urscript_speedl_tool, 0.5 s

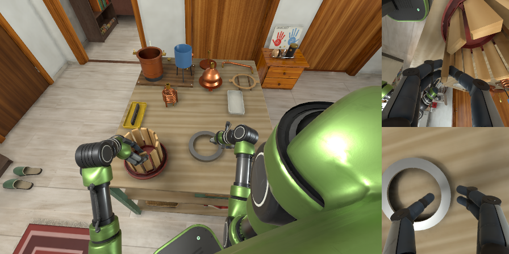R 161 769 468, 7 94 33, 98 0 -20, 43, tips 0 -30 146, 12 29 147, -12 30 146. L -199 642 336, 47 87 17, -42 5 91, 6, tips 0 11 144, 12 -11 146, -12 -12 146. Base. Head -32 53. Camera 1594, 0 80 60, 100 0 0

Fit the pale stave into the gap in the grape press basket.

speedl(in_tool([0.000, 0.000, 0.000, 0.00, 0.00, 0.00]), a=5) # right
rq_move(169) # right
set_thumb([0.000, 0.000, 0.000]) # right
set_index([0.000, 0.000, 0.000]) # right
set_middle([0.000, 0.000, 0.000]) # right
speedl(in_tool([0.027, 0.002, 0.046, 0.01, 0.00, 0.00]), a=5) # left
rq_move(255) # left
set_thumb([0.000, 0.000, 0.000]) # left
set_index([0.000, 0.000, 0.000]) # left
set_middle([0.000, 0.000, 0.000]) # left
set_base([0.000, 0.000, 0.000])
set_head([0.00, 0.00])
